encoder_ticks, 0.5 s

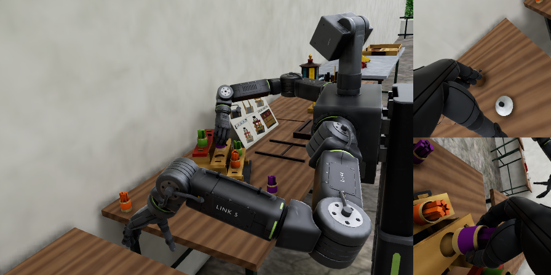R joints 90 46 -92 84 130 -70 -104, 537 -144 197, 29 23 -93, -59 80 1, 34, tips 12 14 105, 18 61 105, 3 60 105, -10 53 102, -23 56 92. L joints 121 106 -104 101 88 -71 -4, 401 551 250, 0 0 -100, -100 0 0, 81, tips 13 10 103, 18 -89 104, 3 -90 105, -11 -90 102, -24 -88 86. Torso joints 736. Base. Camera -9 1044 728, 43 -83 -36, -90 -42 -9
3073,2576,1002,3007,3527,1247,870,34,12,14,105,18,61,105,3,60,105,-10,53,102,-23,56,92,3429,3251,869,3202,3044,1239,2002,81,13,10,103,18,-89,104,3,-90,105,-11,-90,102,-24,-88,86,736,0,0,2048

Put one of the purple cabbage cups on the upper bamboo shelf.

3048,2562,997,2987,3516,1267,849,19,14,29,102,18,52,103,3,55,103,-10,53,102,-23,57,92,3429,3251,869,3202,3045,1240,2002,81,13,10,103,18,-89,104,3,-90,105,-11,-90,102,-24,-88,86,736,0,0,2048
